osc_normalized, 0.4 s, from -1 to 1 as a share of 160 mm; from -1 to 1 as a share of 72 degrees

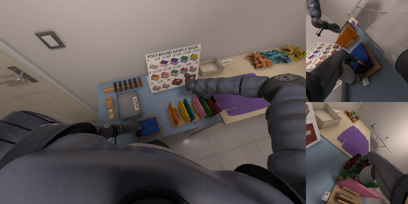R 546 -235 103, -1 -19 -98, 48 -86 16, 16, tips 15 31 125, 24 62 125, 7 62 125, -10 40 66, -22 39 59. L 234 155 33, 24 -11 -96, -46 86 -21, 20, tips 15 -22 124, 15 -72 125, 6 -43 73, -10 -39 64, -22 -40 57. Base. Head 13 63. Camera 112 14 736, 44 11 -89, 23 -97 0

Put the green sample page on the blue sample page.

[0.000, 0.000, 0.000, 0.000, 0.000, 0.000, 0.59, 0.000, 0.000, 0.000, 0.000, 0.000, 0.000, 0.000, 0.000, 0.000, 0.000, 0.000, 0.000, 0.000, 0.000, 0.000, 0.030, 0.023, 0.310, 0.000, 0.000, 0.000, 0.57, 0.000, 0.000, 0.000, 0.000, 0.000, 0.000, 0.000, 0.000, 0.000, 0.000, -0.005, 0.010, 0.006, 0.006, 0.012, 0.000, 0.000, 0.000, 0.000, 0.000]
